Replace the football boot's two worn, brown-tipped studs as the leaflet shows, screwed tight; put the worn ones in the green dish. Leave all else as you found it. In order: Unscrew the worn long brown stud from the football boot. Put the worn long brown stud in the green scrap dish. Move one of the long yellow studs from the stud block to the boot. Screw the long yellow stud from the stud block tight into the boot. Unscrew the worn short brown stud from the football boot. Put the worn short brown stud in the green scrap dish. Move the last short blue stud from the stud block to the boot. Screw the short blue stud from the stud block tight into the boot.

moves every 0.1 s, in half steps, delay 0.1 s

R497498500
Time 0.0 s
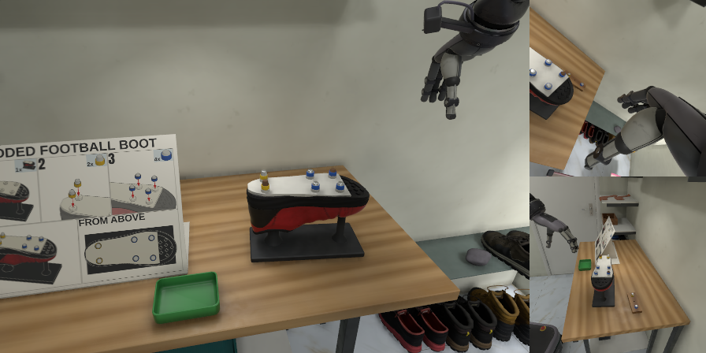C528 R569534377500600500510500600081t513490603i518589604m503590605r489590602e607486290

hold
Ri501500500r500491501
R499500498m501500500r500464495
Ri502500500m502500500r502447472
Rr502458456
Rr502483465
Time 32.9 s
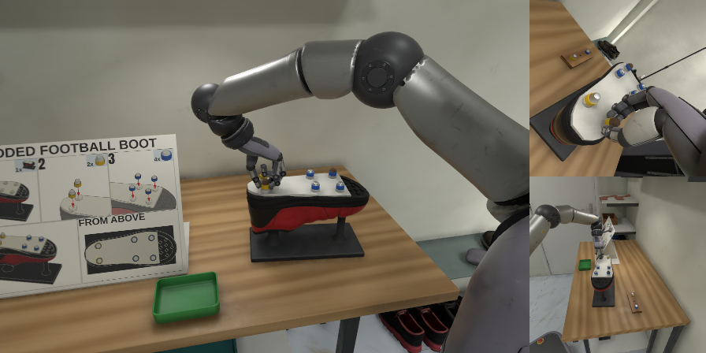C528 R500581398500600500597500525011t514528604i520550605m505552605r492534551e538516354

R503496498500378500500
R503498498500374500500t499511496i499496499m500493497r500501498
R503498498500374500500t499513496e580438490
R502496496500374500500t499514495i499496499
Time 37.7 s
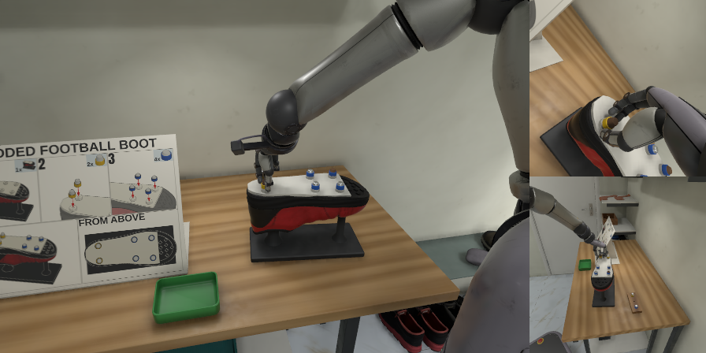C528 R500580398500600500495500600022t512523604i520556605m505557606r492534555e558497347

R498500497500624500500
R498500497500624500500
R499500498500622500500e433568530
R500500497500622500500
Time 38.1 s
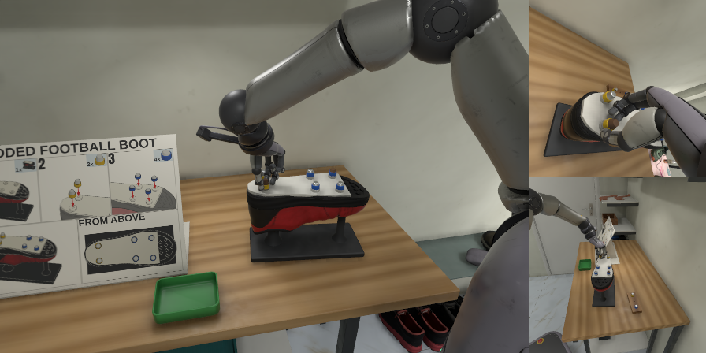C528 R500580398499600500559500581022t512523604i520556605m505557606r492534555e547504346

R502500499499622498500
R502500499499600498500
R500500497500558497500
hold
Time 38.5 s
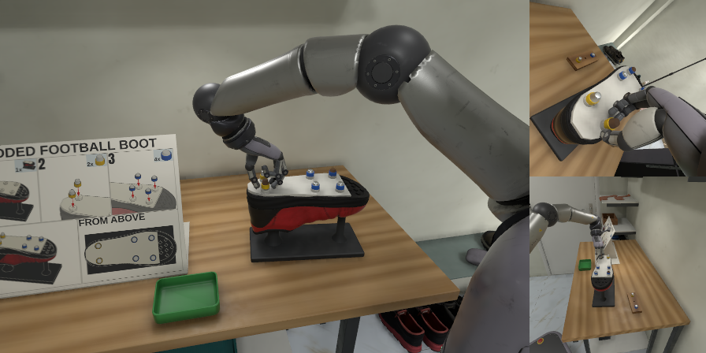C528 R500581398499600500598501521022t512523604i520556605m505557606r492534555e538517353

R503498498500504500500
hold
hold
R500498500500500500500t500504501i500497501m501494500
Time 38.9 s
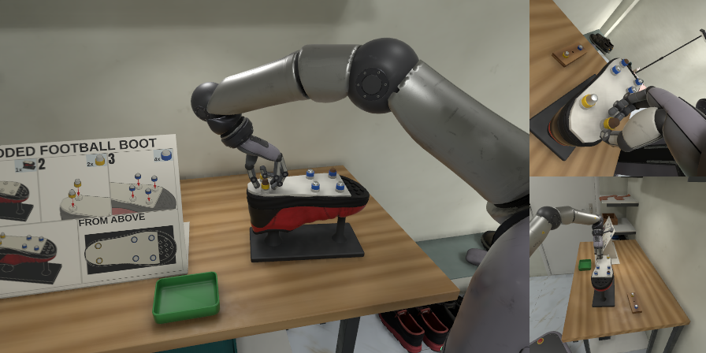C528 R500581398500600500599500511022t512523604i520556605m505557606r492534555e537519355

hold
R500498497t500505500i500495500m500494500
Rt500502499i500497499m500499499
Rt501506498i499497499m500497498
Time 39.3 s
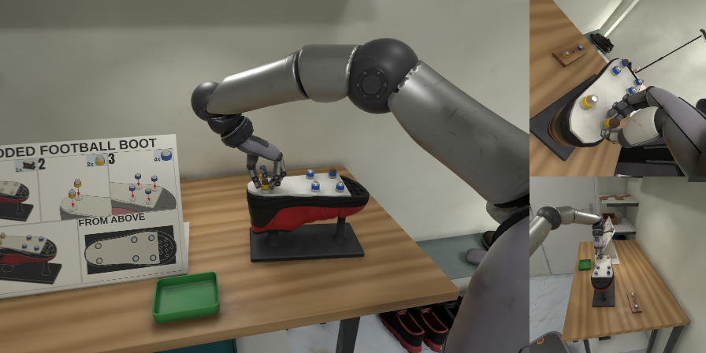C528 R500581398500600500599500511015t512526605i520553606m506552606r492534555e537519355

Rt501510497i499497499m500495498r500500498
R500498497500490500500t501510497i499497499m499495498e507494502
R500498497500474500500i500497499r500500497
R500498497500446500500m500495498
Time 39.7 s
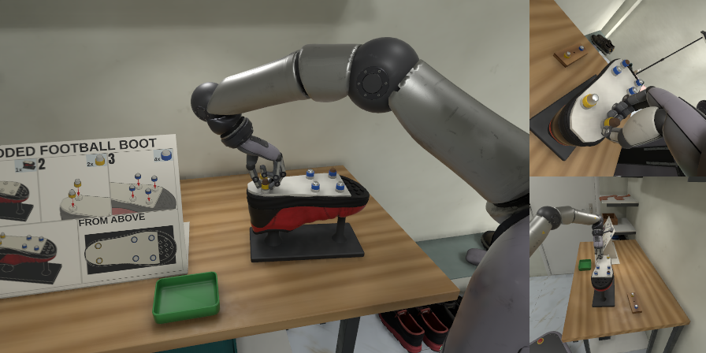C528 R500581398500600500599500514012t513527604i519551605m505552605r492534553e537519355

R500496497501414502500i500497499r500500498
R502496496501390502500t499509497r500500498e546426461
R502496496500378500500
R502496499500374500500t499511497i499496499m499494498r500500498
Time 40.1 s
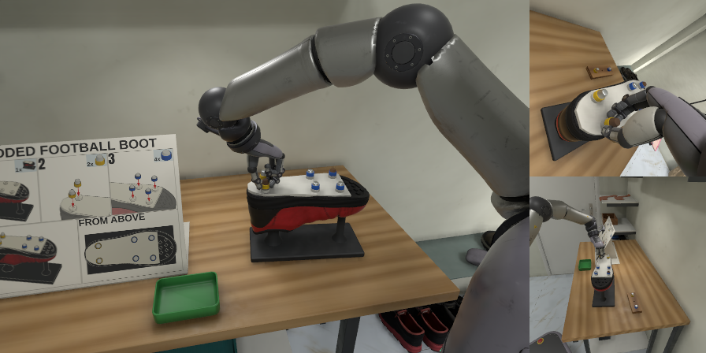C528 R500581398500600500578500562011t513528604i520550605m506552605r492534551e542510350

R502496499500374500500t499512496m499493497r500501498e578438492
R503496498500374500500t499513496i499496499
R503498498500376500500r500501498e593458525
R503498498501376502500
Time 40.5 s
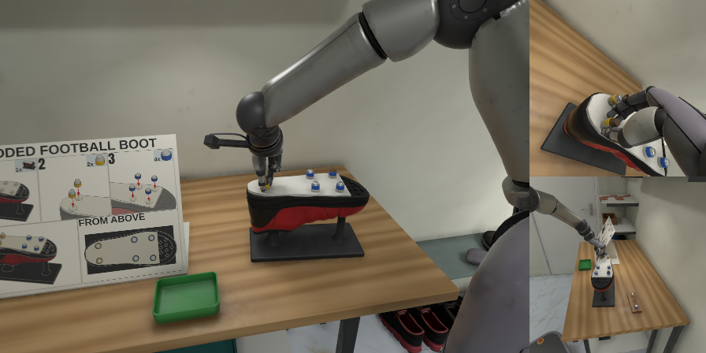C528 R500581398501600500511500599011t513527604i520550605m505551605r492535548e555498347

R503498498500376500500r500501499e604488567
R503498498498376501500
R502498499498378501500
R502498499498382501500t498511496i499494498
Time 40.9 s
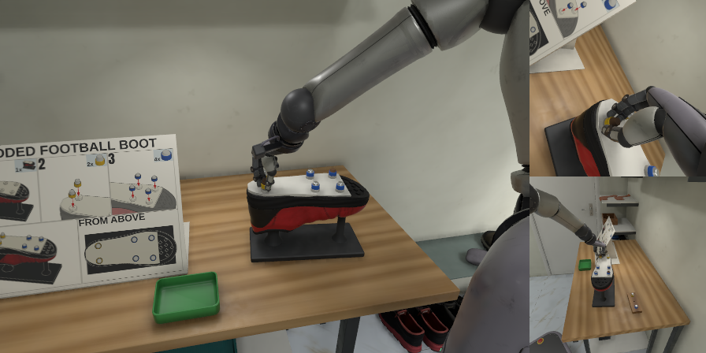C528 R500581397501600500439501579010t513529604i520551605m505552605r492536547e572495357

R502498499501386502500e615620641
R503498500501388502500
R504498502501388502500t500509497i499497499
R502498503500386500500t500507498i500498499m501494498
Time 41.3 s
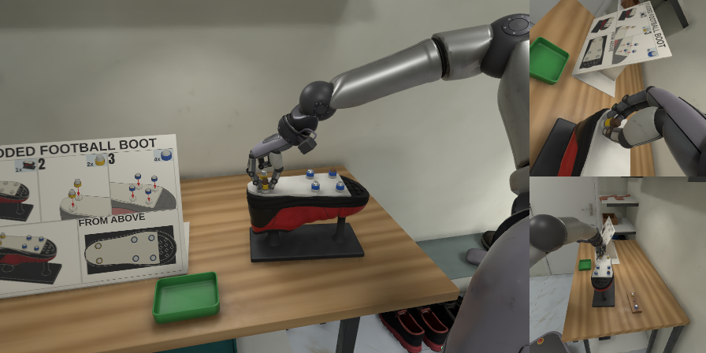C528 R500581397501600500402501521010t511528604i520550605m504552605r492536547e592513381

R502498503500382500500t500509498
R501498502498378501500t500511497i499496499m500493498
R500498500498374501500t499512496i499494498m500492497
R500498500498374501500t499511496
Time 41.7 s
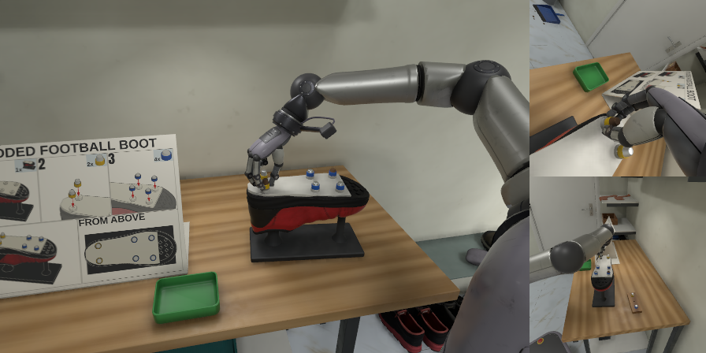C528 R501581398500600500418501443011t513529604i520551605m505553606r492536547e588533391

R499498498500372500500
R499498498500378500500m499491496e380530487
R499498496499412498500
R499498496499454498500
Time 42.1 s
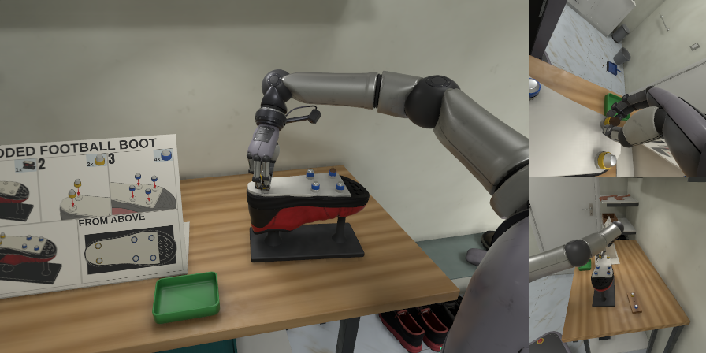C528 R500581398499600500471500404010t512529604i520551605m505553606r492536547e574537391

hold
Rt499506498i499497499m500494497
hold
Rt499507498
R500498497m500494498
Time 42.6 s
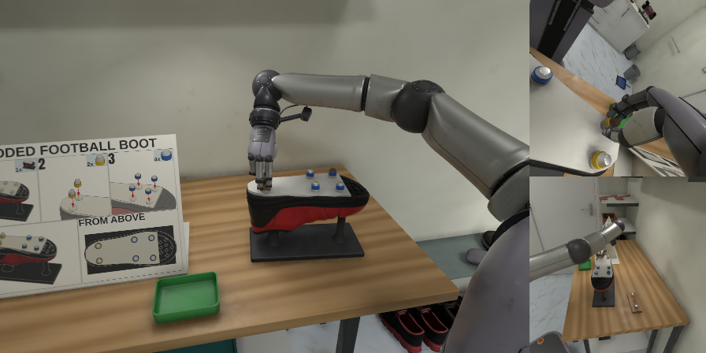C528 R500581398500600499482499402011t512528604i520550605m505552605r492536547e567538390

Rt499504499i499498500m500497499
R500498497500504500500t500501500i500499500m500499500
R500498497500516500500t500499500i500501500m500501500
R500498497502534499500t500498500i500503500m500503500
R500498497502558499500t500496500i500504500m500504500
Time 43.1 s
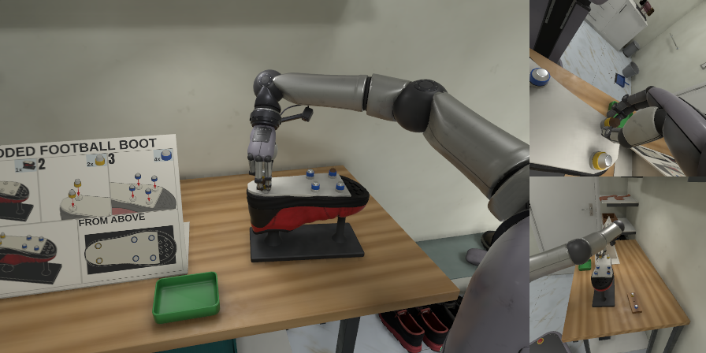C528 R500581398500600499477499403014t512526605i520551605m505553606r492536547e568538390

R500498497500586500500
R500498497501608502500r500499502
R501498494501620502500i500502500r500499504e606474501
R501496494501624502500r500499505
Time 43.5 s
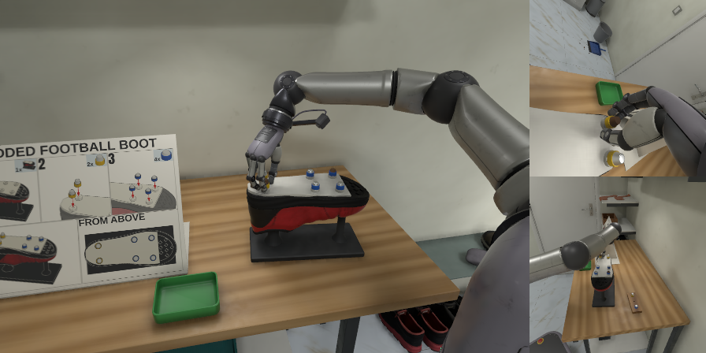C528 R500581398501600501430501429021t512523605i520555605m505557606r492535548e581535392

R498498494500624503500r500499504
R496496495500622503500t501499500r500499503
R495498494500618503500r500500503
R497496492500614503500r500500502e468368414
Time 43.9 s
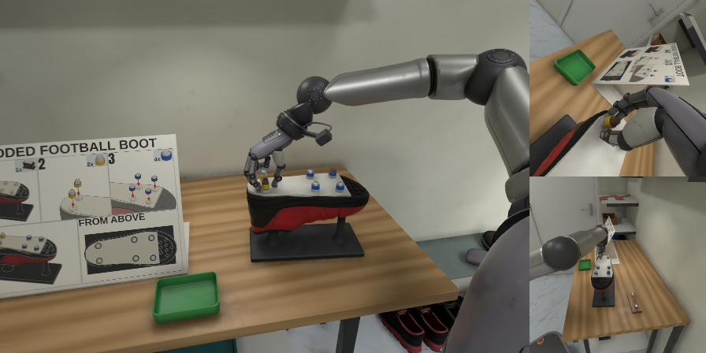C528 R500581398501600501400501496022t512522605i520556605m505557606r492534553e594526388

R499498496498612501500
R500496500498614501500
R501496502501620502500e383402355
R498496501501624502500
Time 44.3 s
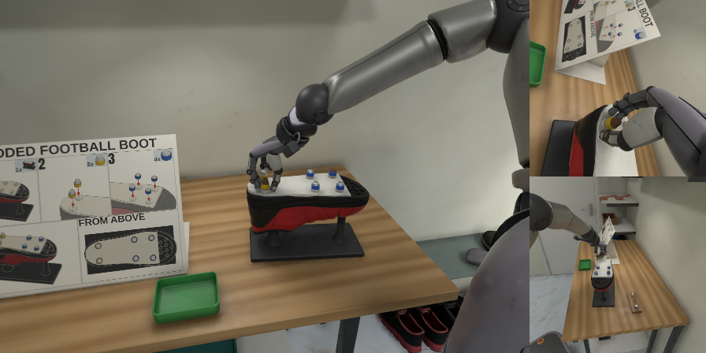C528 R500581397501600499421501561022t513522605i520556605m505557606r492534555e585503371

R498498501503626500500
R496498501501624502500
R497500500501624502500e401520444
R498500497500624500500
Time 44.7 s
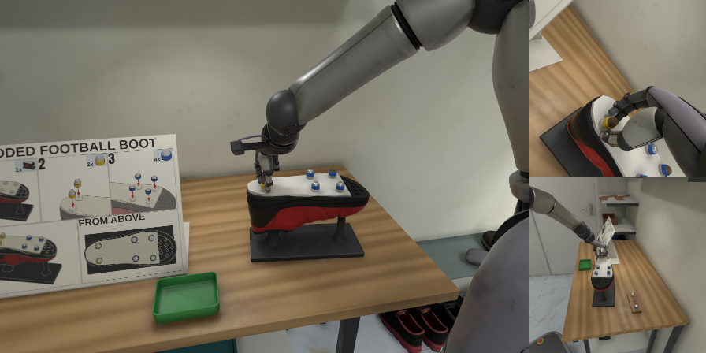C528 R500580398500600500486500599022t513522605i520556605m505557606r492534555e564495350

R498502497500624500500
R498500497499624498500e418556501
R498500497500622500500e428564521
R500500497499622498500e440572540
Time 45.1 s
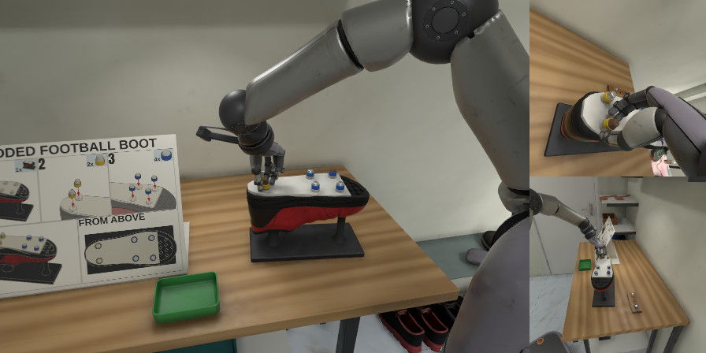C528 R500580398499600500559501581022t513522605i520556605m505557606r492534555e548502346

R502500499499622498500
R502500499499616498500
R502500499500580497500
R502498499502540499500
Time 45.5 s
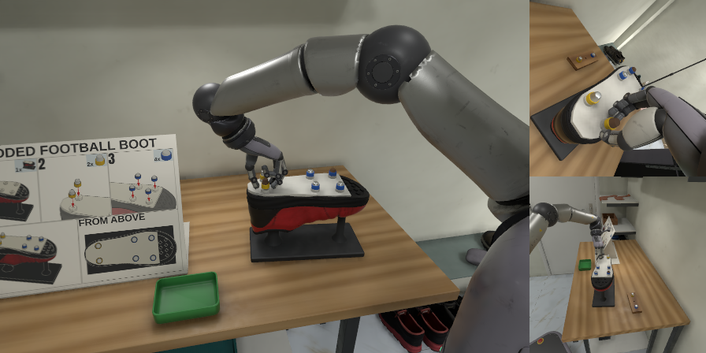C528 R500581398500600500598501520022t513522605i520556605m505557606r492534555e538515353

hold
R502496496500502500500
hold
hold
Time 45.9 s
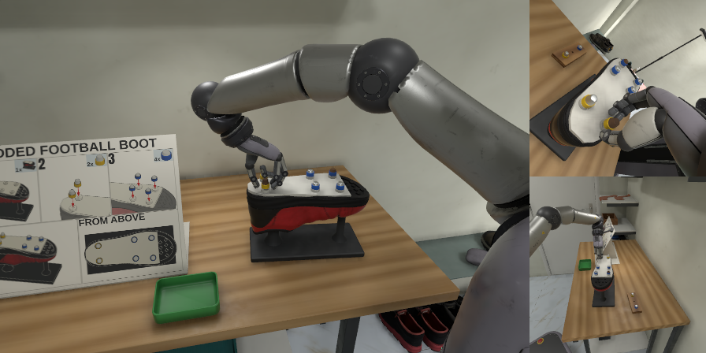C528 R500580398500600500599500510022t513522605i520556605m505557606r492534555e537519355

Rt500505500i500497501m500495500
Ri500496501m500494500
Rt500505500i500495500m500494500
Rt500505500i500495500m500496500
Rt500505499i499497499m500498499
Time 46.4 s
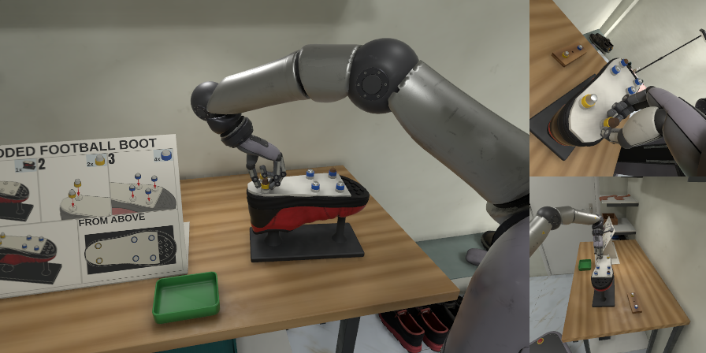C528 R500581398500600500599500510014t513526605i520552606m505552606r492534555e537519355

Rt501509497i499496498m500496497r500500498
R502500499500496500500t501510496i499496498m500495497
R502500499500482500500r500500497
R500498497500462500500t500510497i499495499m500494498e513474488
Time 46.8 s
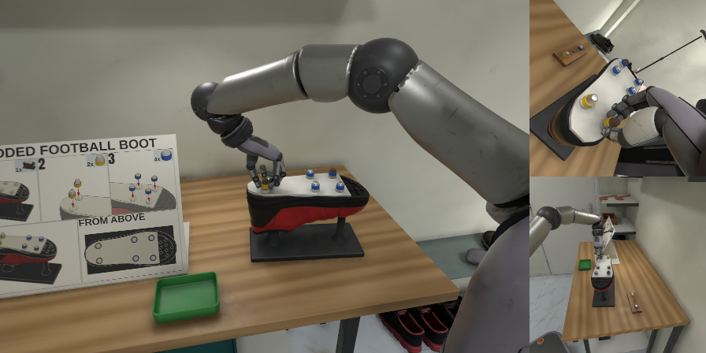C528 R500581398500600500599500512011t513527604i520551605m505551605r492534553e537519355

R500498497501430502500r500500498
R502498499501400502500r500500498
R500498497500382500500e553426463
R500498497502376499500t501512496i500495498r500500498
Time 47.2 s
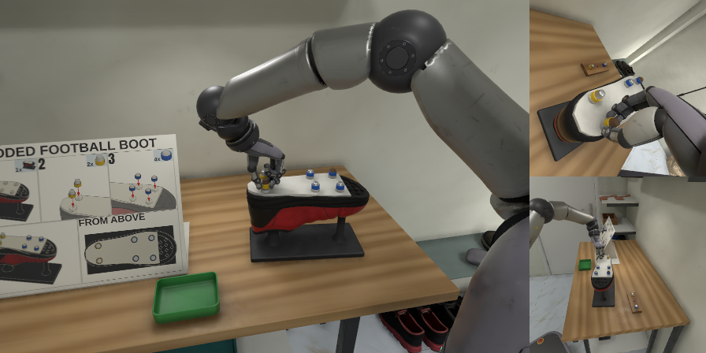C528 R500581398500600500584500555011t513527604i520550605m505550605r492534551e541511350

R500498497500376500500t501514496i499494498m500494498r500501498
R500498497500374500500t501515495i499494498m500493497e582442499
R500498497500374500500r500501498
R500498497500374500500t500515495e596466536
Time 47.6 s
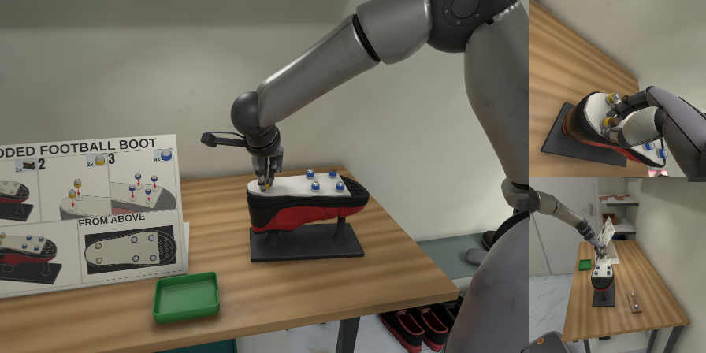C528 R500581398500600500521500598011t514527604i520550605m506550605r492535548e553499347

R500498497498376501500r500501499
R500498497498376501500
R500498497498378501500
R502498496500380500500
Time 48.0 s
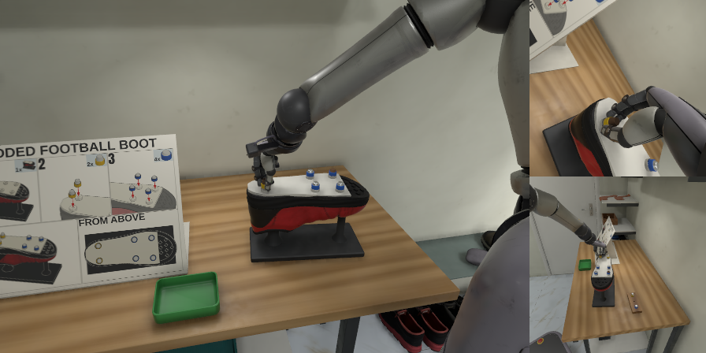C528 R500581398501600500447501585010t514528604i520551605m506550605r492536547e570495355

R499500496500384500500e622602644
R500498497501388502500
R502498499500388503500
R503498500500388500500
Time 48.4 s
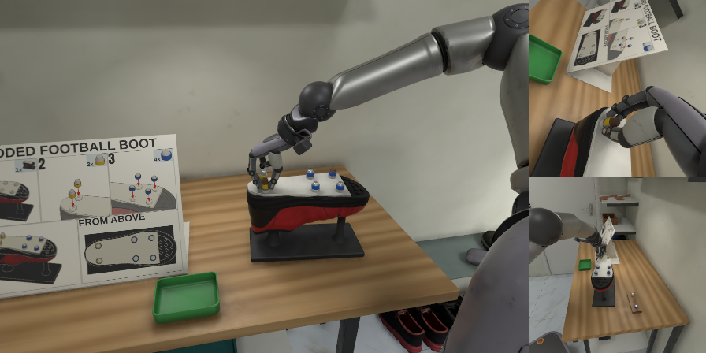C528 R500581397500600500404500529010t513528604i520550605m506551605r492536547e590510378

R503498500500384500500t500509497i499496498m499494497
R502498499500380500500t501510497i499495498m499493497
R502498499498376501500t501512496i499493498m499492497
R502498499498374501500t501513496
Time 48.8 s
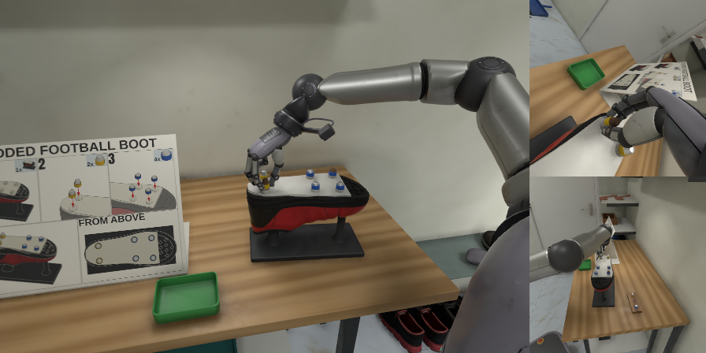C528 R500581398501600500409501459011t513528604i520551605m505551605r492536547e593529390

R502498499500372503500
R500498497500372503500t500513496e385534493
R500496497500392500500
R500494497500434500500
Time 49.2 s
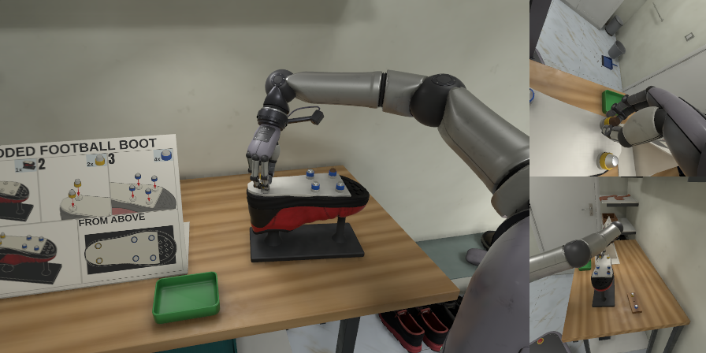C528 R500580398499600500463500407010t513528604i520550605m504551606r492536547e576536391

hold
Rt500509497i499495498m500494497
hold
hold
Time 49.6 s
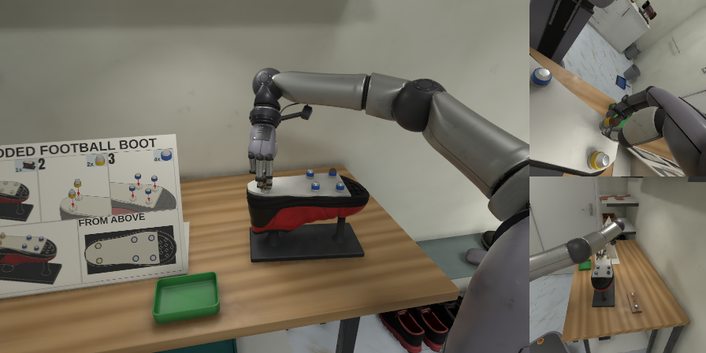C528 R501580398499600500482500402010t513528604i520550605m504551605r492536547e568538390

Ri499496499m501495498
hold
R499486496500506500500
R496464495500516500500
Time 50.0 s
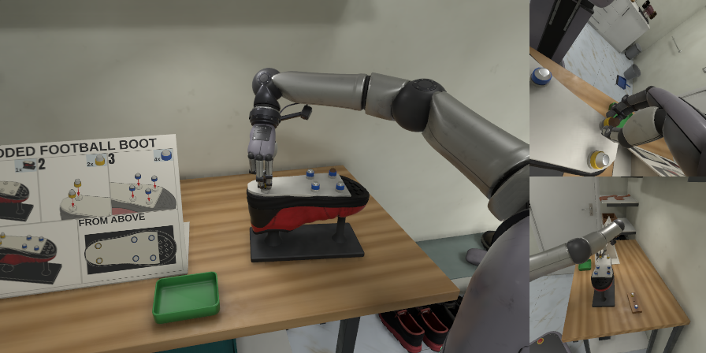C528 R500580398500600500482500402011t513527604i520550605m506551605r492536547e568538390

R484448482500532500500
R461444457502548499500
R437460435500558500500
R420494420500564500500
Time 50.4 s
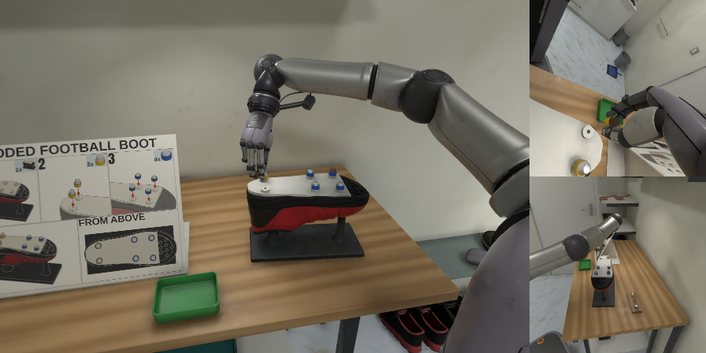C528 R496572394500600500462500408011t513527604i520550605m506551605r492536547e570534389

R419530418500566500500t501512496i499494498m499493497e501486494
R424562422500568500500t501514496
R432578428500566503500t501514495i498493498m499492497
R437590435500566503500
